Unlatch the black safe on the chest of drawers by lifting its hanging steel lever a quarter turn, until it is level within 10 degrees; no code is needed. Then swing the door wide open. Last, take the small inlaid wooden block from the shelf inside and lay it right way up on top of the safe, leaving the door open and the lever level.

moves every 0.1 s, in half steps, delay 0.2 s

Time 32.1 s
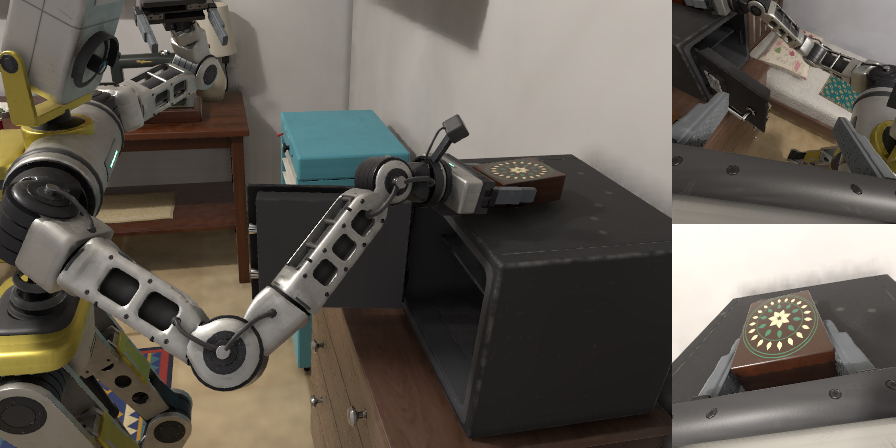C528 R567583441590516540540500408075e471616382 L439548498545552427413505450110e420576581

R500506500
hold
hold
R500504500500500502525
hold
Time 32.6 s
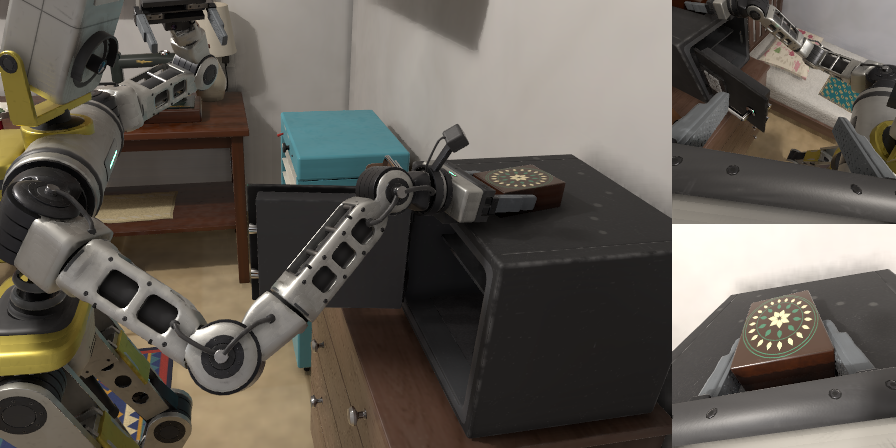C528 R567585441590515540540500408075e471617382 L439548498545552427413505450110e420576581

hold
hold
R491496495500500500510
R475492488
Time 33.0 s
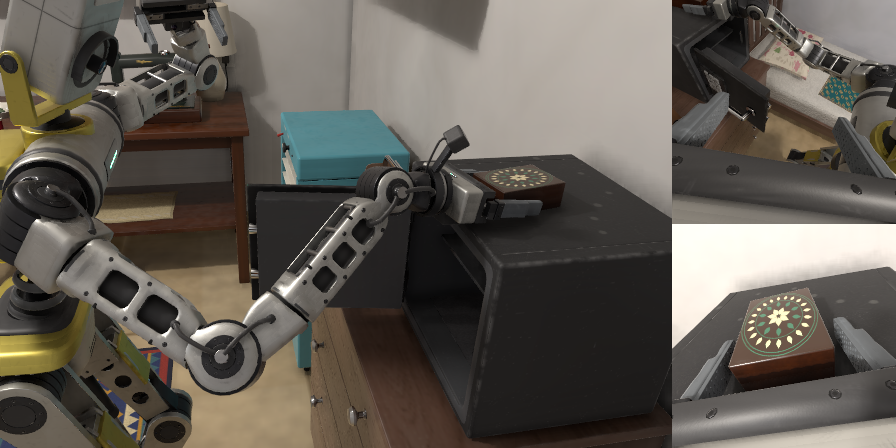C528 R567586441590516540540500408100e471617382 L439548498545552427413505450110e420576581

R457486479
R437480472
R426476469
R422476466
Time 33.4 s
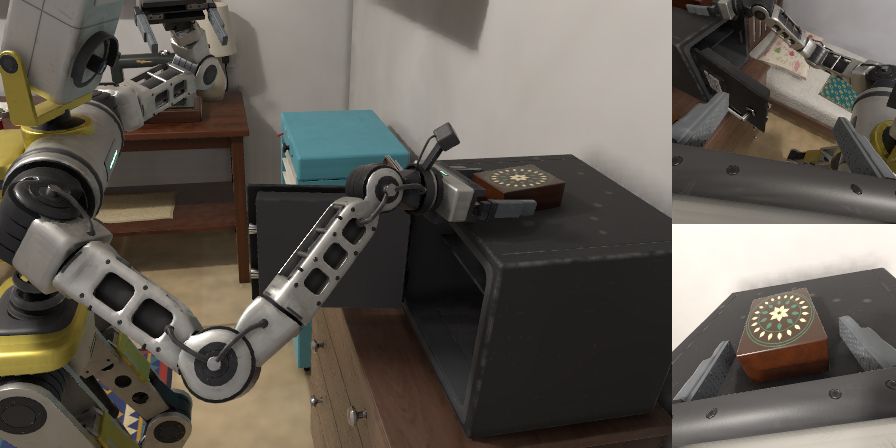C528 R562584439590516540540500408110e469618379 L439548498545552427413505450110e420576581

R424476466
R424476468
R435480472
R453486479
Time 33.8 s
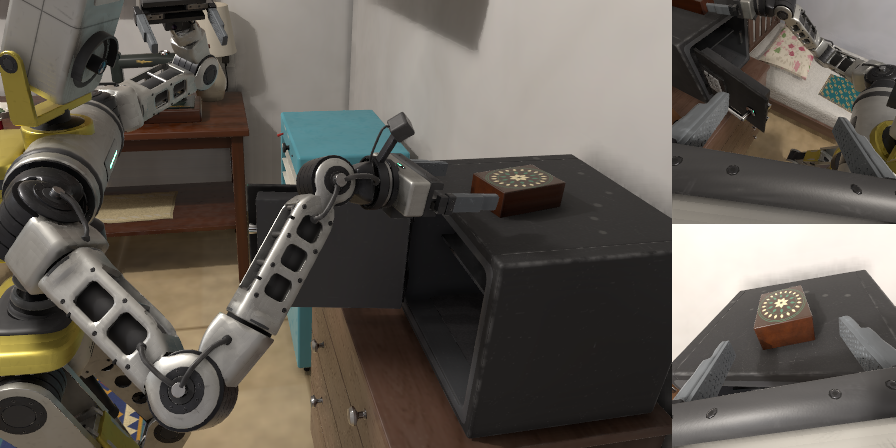C528 R546579431590516540540500408110e462618368 L439548498545552427413505450110e420576581

R473492488
hold
hold
R500500500
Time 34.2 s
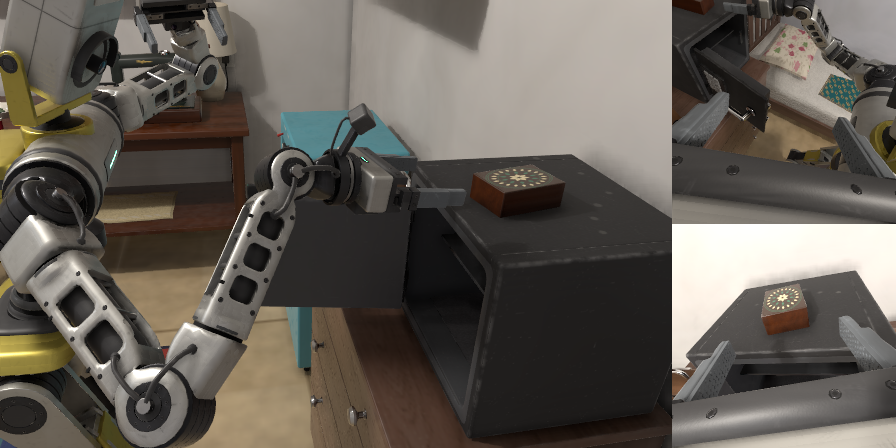C528 R536576427590516540540500409110e458617361 L439548497545552427413505450110e420576581

hold
hold
hold
hold
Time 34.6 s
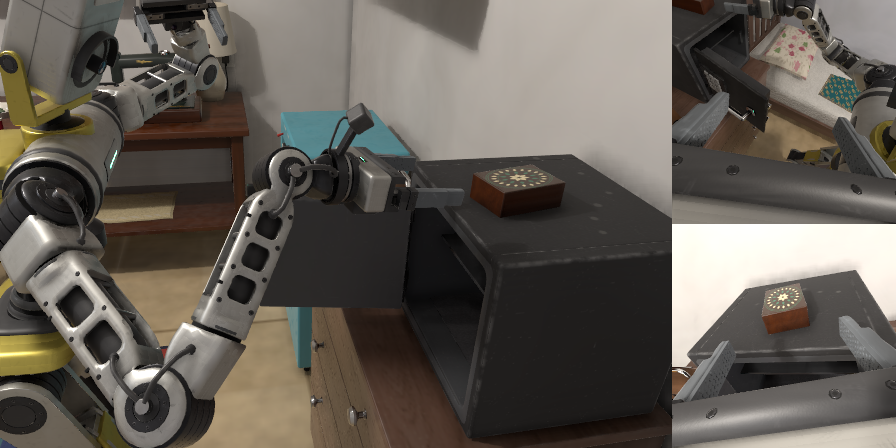C528 R535576427590516540540500409110e458617361 L439548498545552427413505450110e420576581

hold
hold
hold
hold
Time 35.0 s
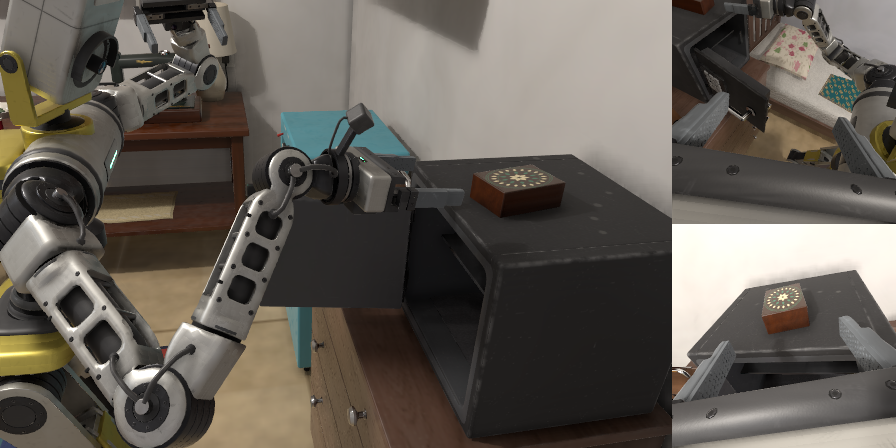C528 R535576427590516540540500409110e457617361 L439548498545552427413505450110e420576581

done
